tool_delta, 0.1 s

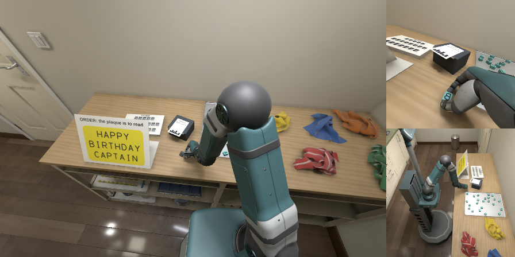R -38 727 424, -46 89 2, 14 5 99, 11, tips 15 29 124, 15 66 126, 7 44 74. Base. Camera 747, 0 77 64, 100 0 0

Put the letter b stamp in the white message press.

R501500497500500500499t500500500i500497500m500500500 B500500500
